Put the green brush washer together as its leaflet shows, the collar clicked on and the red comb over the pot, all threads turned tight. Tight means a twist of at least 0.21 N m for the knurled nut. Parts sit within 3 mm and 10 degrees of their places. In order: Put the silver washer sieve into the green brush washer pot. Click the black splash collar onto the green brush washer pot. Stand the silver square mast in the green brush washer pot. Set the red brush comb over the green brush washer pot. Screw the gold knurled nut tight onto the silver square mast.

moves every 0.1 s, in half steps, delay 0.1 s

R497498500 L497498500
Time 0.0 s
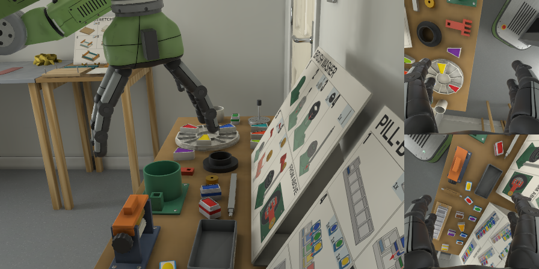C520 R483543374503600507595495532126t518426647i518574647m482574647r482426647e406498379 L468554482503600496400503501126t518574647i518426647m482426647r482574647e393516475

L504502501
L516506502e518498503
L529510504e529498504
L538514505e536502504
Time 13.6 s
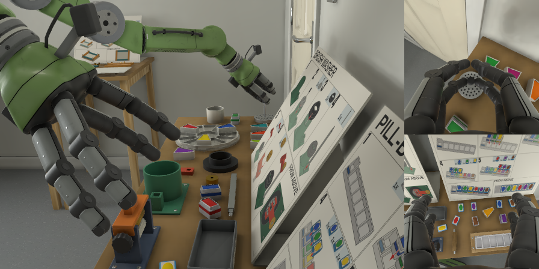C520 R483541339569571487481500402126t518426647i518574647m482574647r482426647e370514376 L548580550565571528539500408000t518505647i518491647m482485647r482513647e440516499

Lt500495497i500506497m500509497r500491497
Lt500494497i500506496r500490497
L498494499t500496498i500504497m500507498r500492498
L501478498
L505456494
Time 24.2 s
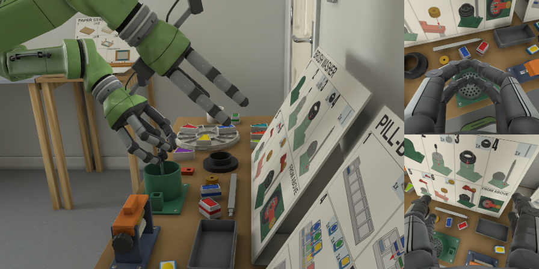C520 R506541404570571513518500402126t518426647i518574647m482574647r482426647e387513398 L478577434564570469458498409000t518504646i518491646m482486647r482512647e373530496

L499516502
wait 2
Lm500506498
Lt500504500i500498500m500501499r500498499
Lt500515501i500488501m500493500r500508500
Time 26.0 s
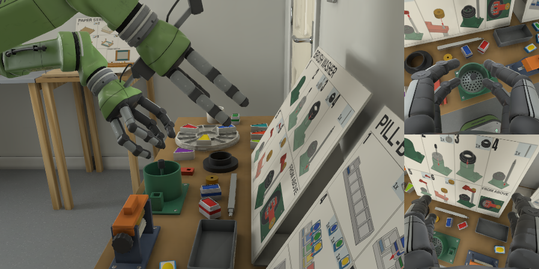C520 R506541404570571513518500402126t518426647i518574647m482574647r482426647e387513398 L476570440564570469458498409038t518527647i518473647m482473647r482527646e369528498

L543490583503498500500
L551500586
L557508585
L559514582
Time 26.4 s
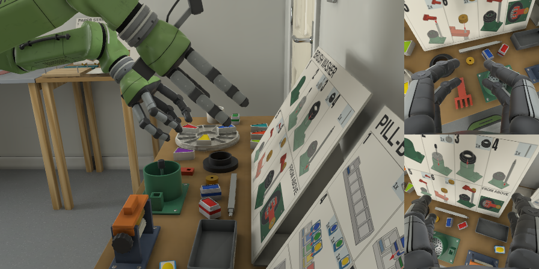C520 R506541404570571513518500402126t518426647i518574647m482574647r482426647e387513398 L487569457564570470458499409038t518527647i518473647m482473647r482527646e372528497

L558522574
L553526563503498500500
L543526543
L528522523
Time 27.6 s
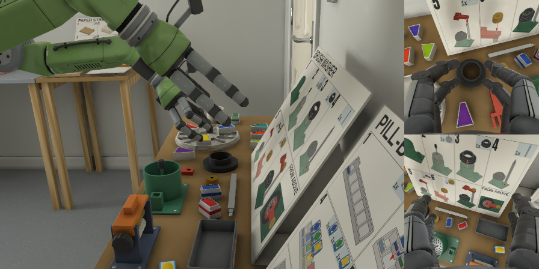C520 R506541404570571513518500402126t518426647i518574647m482574647r482426647e387513398 L501577471565571471459500409044t518531647i518470647m482470647r482530646e384529496

L505514496t500513500i500486500m500486500r500514500
L505512496
L507510497
L505512496
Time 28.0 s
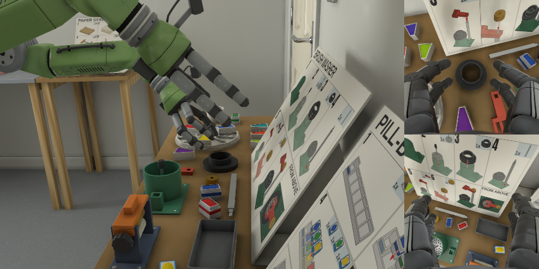C520 R506541404570571513518500402126t518426647i518574647m482574647r482426647e387513398 L503580470565571471459500409070t518543647i518457647m482457647r482543646e386530496

L505512496500502500500t500501500
L506510495
L507512497
L508514496
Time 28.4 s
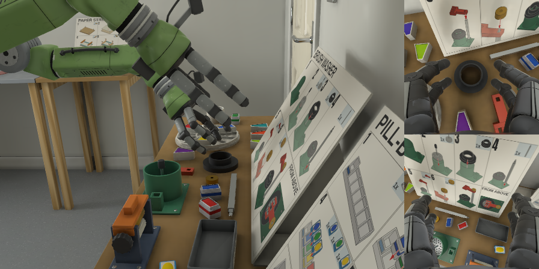C520 R506541404570571513518500402126t518426647i518574647m482574647r482426647e387513398 L505583469564571470458500409071t518544647i518457647m482456647r482544646e388530495

L508516496
L512520494
L514526491
L513526492
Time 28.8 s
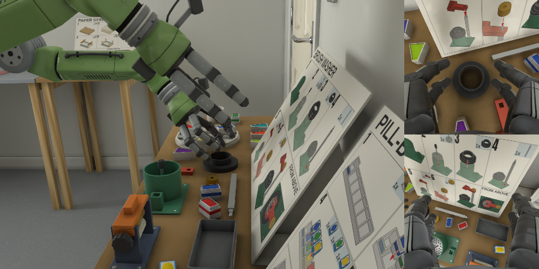C520 R506541404570571513518500402126t518426647i518574647m482574647r482426647e387513398 L507588468564571470458500409071t518544647i518457647m482456647r482544646e392530495

L511520495501500498500
L507508497
hold
L497498500
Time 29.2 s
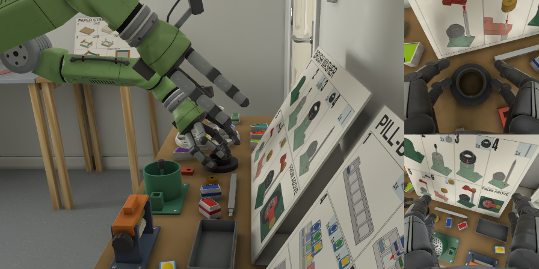C520 R506541404570571513518500402126t518426647i518574647m482574647r482426647e387513398 L509591467565570471458500409071t518544647i518457647m482456647r482544646e394530494

hold
Lt500497500i500503500m500503500r500497500
Lt500492500i500508500m500508500r500491500
Lt500488500i500512500m500512500r500488500
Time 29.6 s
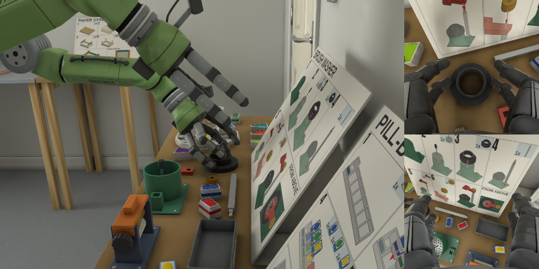C520 R506541404570571513518500402126t518426647i518574647m482574647r482426647e387513398 L509591467565570471458500409065t518540647i518460647m482459647r482541646e394530494

Lt500488500i500512500m500512500r500488500
Lt500497499i500505499m500505499r500495499
Lt500493498i500511498m500511498r500489498
Lt500492498i500512497m500514497r500486497
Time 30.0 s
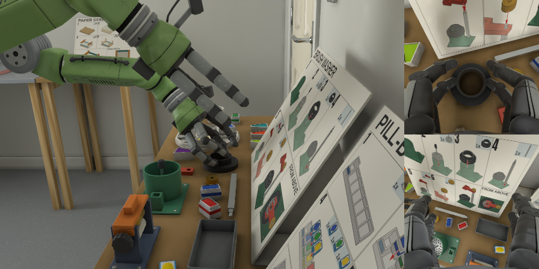C520 R506541404570571513518500402126t518426647i518574647m482574647r482426647e387513398 L509591467565570471458500409043t518530646i518471646m482467647r482533646e394530494

Lt500491499i500511498m500515497r500485498
Lt500494499i500508498m500516496r500484497
Lt500496499i500505499m500518496r500483496
Lt500505502i500492503m500506500r500495500
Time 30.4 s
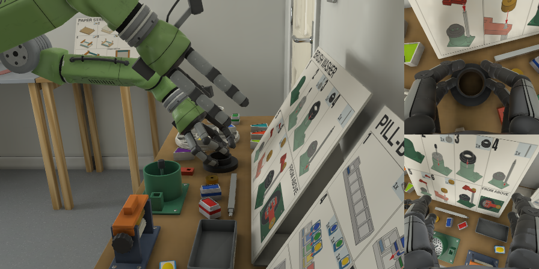C520 R506541404570571513518500402126t518426647i518574647m482574647r482426647e387513398 L509591467565570471458500409021t518521644i518483643m482467646r482532646e394530494

Li500490503m500507500r500494500
Lm500509500r500493500
Lr500491500
L498496499t500501500m500511499r500490499
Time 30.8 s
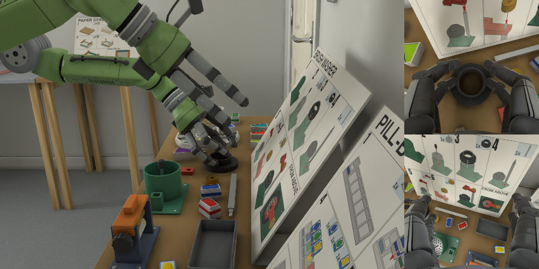C520 R506541404570571513518500402126t518426647i518574647m482574647r482426647e387513398 L509591467565570471458500409037t518526647i518474646m482467648r482532647e394530494

L498482499m500512498r500489498
L497462498m500513498r500488498
L491438491m500514497r500487498
L480422480m500515497r500486497
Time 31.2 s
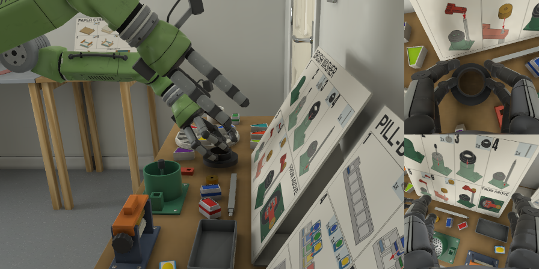C520 R506541404570571513518500402126t518426647i518574647m482574647r482426647e387513398 L508584466565571471458500409038t518527647i518473646m482468648r482532648e392529494

L465420463m500516496r500485497
L450428446m500517496
L441442435r500484496
L437454427m500518495r500482496
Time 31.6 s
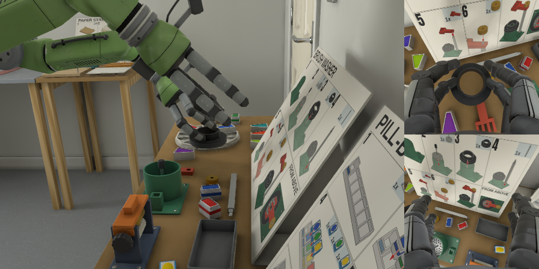C520 R506541404570571513518500402126t518426647i518574647m482574647r482426647e387513398 L499569457565570471459501409038t518527647i518473646m482468648r482532648e384527494

L432466423m500519495e464500499
L430476422m500520494r500481495e467502501
L432490426499500502500m500520494r500480494e473502503
L439500431m500521494r500479494e480500503
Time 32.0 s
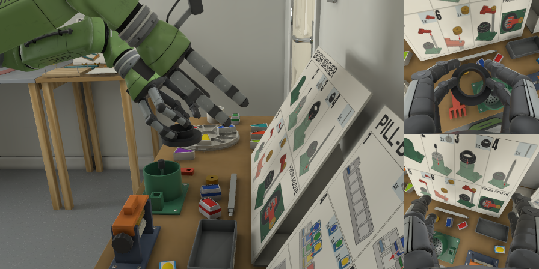C520 R506541404570571513518500402126t518426647i518574647m482574647r482426647e387514398 L485564441565571471459501409038t518527647i518473646m482468647r482532647e376527494

L454512452m500522494r500478494e486502502
L471518472m500523494r500477494e492504501
L487514488m500524493
Lr500476493
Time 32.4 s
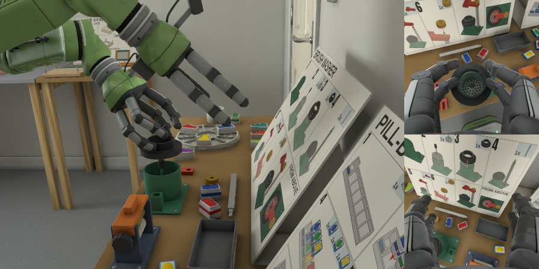C520 R506541404570571513518500402126t518426647i518574647m482574647r482426647e387514398 L479567434565571471459500409038t518527647i518473646m482468647r482532647e374528495

Lm500525493r500475493
Lm500526492r500474492
L497498500m500527492r500473492
hold
L497502500m500528491r500472491
L497512500m500529491r500471491
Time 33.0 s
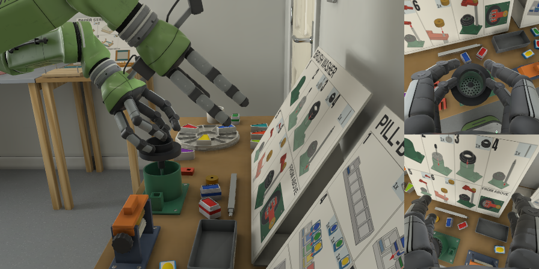C520 R506541404570571513518500402126t518426647i518574647m482574647r482426647e387514398 L478567434564571471459500409038t518527647i518473646m482468647r482532647e374528495

L496524502m500530490r500470490
L496530502r500469490
L497530500m500531490
L500528500m500532489r500468489
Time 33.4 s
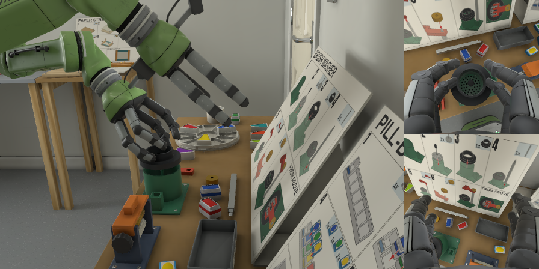C520 R506541404570571513518500402126t518426647i518574647m482574647r482426647e387514398 L478573434564571471459500409038t518527647i518473646m482468647r482532647e374529495

L499528502m500533489r500467489
L497524500
L497524500m500534488r500466488
L497524500m500535488r500465488
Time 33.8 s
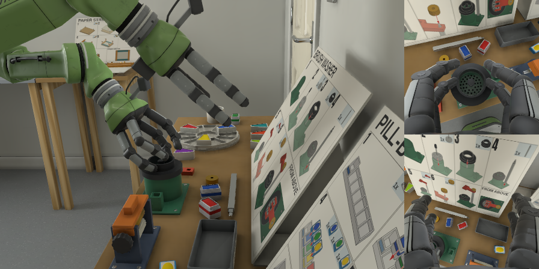C520 R506541404570571513518500402126t518426647i518574647m482574647r482426647e387514398 L478577434565570471459500409038t518527647i518473646m482468647r482531647e374530495

L496532502m500536487
L496538502r500464487
L497540500502500504500m500537486r500464487
L499534502m500538486r500463487
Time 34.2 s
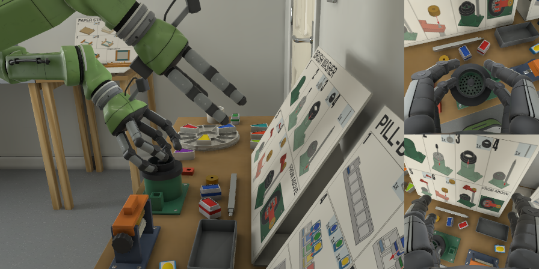C520 R505541404570570513518500402126t518426647i518574647m482574647r482426647e387514398 L478577433566569470459500409038t518527647i518473646m482467646r482530646e374530495

L498524503m500540486r500463487
L498516503m500541486
L498506503m500541485r500462486
L496498502
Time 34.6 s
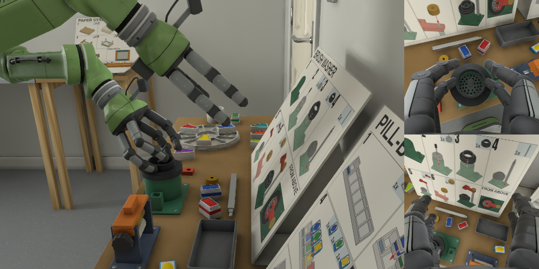C520 R506541404570571513518500402126t518426647i518574647m482574647r482426647e387514398 L478577433564571471459500409038t518527647i518473646m482468647r482531646e374530495

L496492502
hold
hold
hold
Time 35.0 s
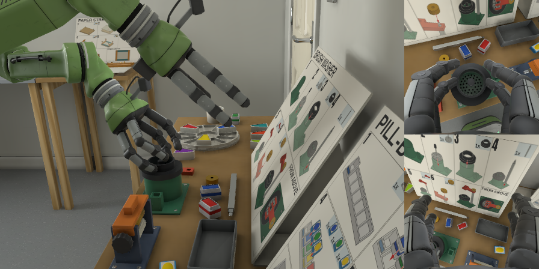C520 R506541404570571513518500402126t518426647i518574647m482574647r482426647e387514398 L478577434564571471459500409038t518527647i518473646m482469647r482531647e374530495

Lm500540484
L497498500
Lr500461485
hold
hold
L497498500r500460484
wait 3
Lt500502500i500498500m500539484r500461484
Lt500507500i500492500m500534486r500466486
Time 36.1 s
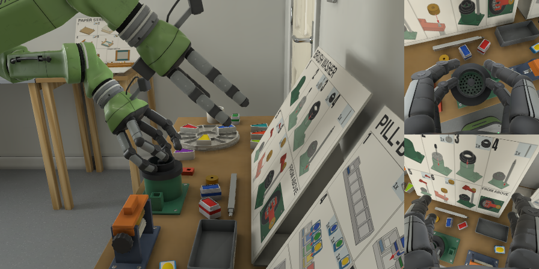C520 R506541404570571513518500402126t518426647i518574647m482574647r482426647e387514398 L478577434564571471459500409039t518528647i518473646m482468647r482531647e374530495

Lt500512500i500487500m500529489r500472489
Lt500511500i500488500m500526490r500475490
Lm500525491r500477491
Lm500523492r500478492
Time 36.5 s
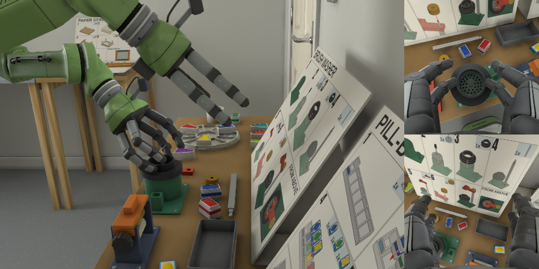C520 R506541404570571513518500402126t518426647i518574647m482574647r482426647e387514398 L479577434564571471459500409064t518540647i518460646m482468646r482531646e374530495

Lm500521492r500480493
Lm500520493r500481494
Lm500518494r500483495
Lm500517495r500485496
Lm500515496r500487496
Lm500514496r500488497
Lm500512497r500490497
Lm500511497r500491498
Lm500509498r500493498
Lm500507498r500494499
Lm500506499r500496499
Lm500505499r500497500
Lm500503500r500499500
Lm500502500r500500501
L497498500m500501500r500501500
Lm500499500r500503500
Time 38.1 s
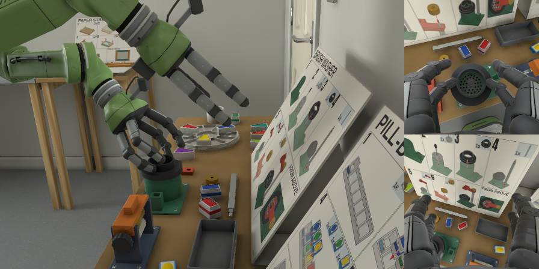C520 R506541404570571513518500402126t518426647i518574647m482574647r482426647e387514398 L478577434564571471459500409065t518541647i518459646m482466646r482534646e374530495

Lm500498500r500504500
Lm500497500r500505500
Lm500495501r500505501
Lm500495501
Lm500496500r500502500
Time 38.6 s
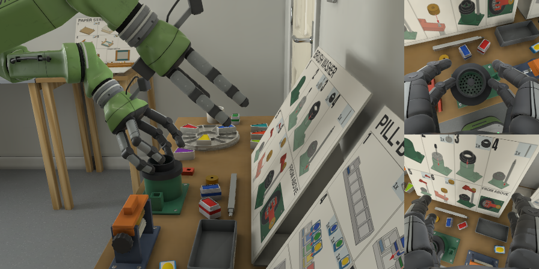C520 R506541404570571513518500402126t518426647i518574647m482574647r482426647e387514398 L478577434564571471459500409065t518541647i518459646m482462646r482540647e374530495

L492488504
L483468507
L481456506508508503500m500499500
L488452503524520508500
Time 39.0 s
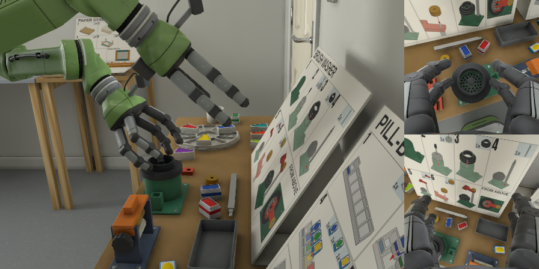C520 R506541404570571513518500402126t518426647i518574647m482574647r482426647e387514398 L476573435564571471458500409065t518541647i518459646m482459646r482541646e372528496

L500462507539534514500
L511476515548548520500
L515490521550556524500
L514496522550560526500
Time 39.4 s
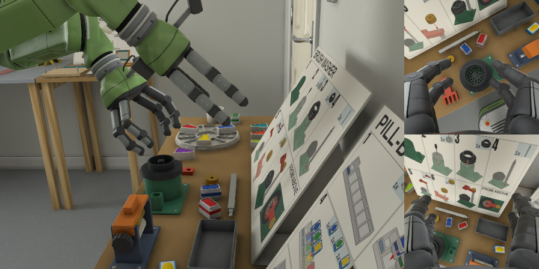C520 R506541404570571513518500402126t518426647i518574647m482574647r482426647e387514398 L476567437549584477435518427065t518541647i518459646m482459646r482541646e382524490

L508500523546564528500
L506500526539566531500
L503502527534566532500
L503504527530566534500
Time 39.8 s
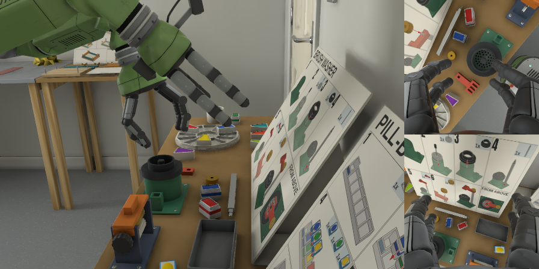C520 R506541404570571513518500402126t518426647i518574647m482574647r482426647e387514398 L478568442523597489406519471066t518541647i518459646m482459646r482541646e397517484

L502506528523556529500
L502504528515544523500
L499504522508526516500
hold
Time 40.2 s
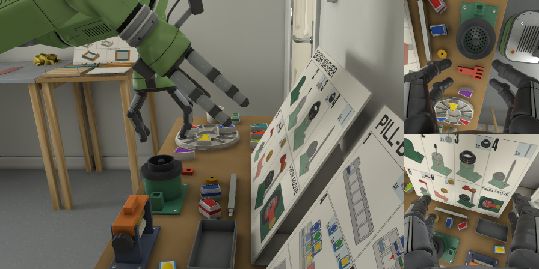C520 R506541404570571513518500402126t518426647i518574647m482574647r482426647e387514398 L478569448502600499401502510066t518541647i518459646m482459646r482541646e407512481

hold
L497498500500500500500
hold
hold
